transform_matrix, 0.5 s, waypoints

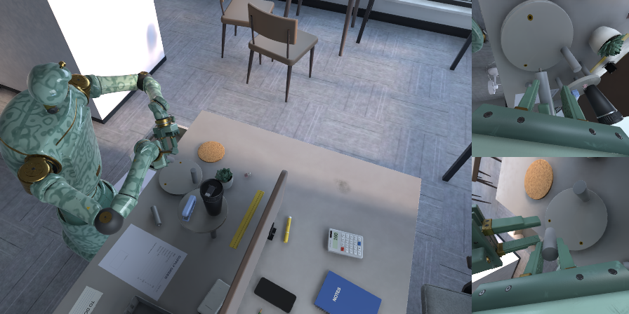R 497 -13 920, 15 50 -85, 31 -84 -44, 25. L 514 35 909, 21 -58 -78, 85 -29 44, 41. Base. Camera 806 -911 2053, 0 62 -78, 100 -1 -1
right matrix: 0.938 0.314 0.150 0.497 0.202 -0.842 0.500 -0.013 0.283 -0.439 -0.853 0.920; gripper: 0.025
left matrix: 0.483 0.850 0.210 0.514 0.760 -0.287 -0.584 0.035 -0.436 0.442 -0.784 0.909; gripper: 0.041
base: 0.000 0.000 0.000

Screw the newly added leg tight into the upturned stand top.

right matrix: 0.269 0.958 0.100 0.490 0.889 -0.286 0.356 -0.021 0.370 -0.007 -0.929 0.908; gripper: 0.000
left matrix: 0.941 0.021 0.337 0.559 0.204 -0.831 -0.517 0.049 0.269 0.555 -0.787 0.860; gripper: 0.027
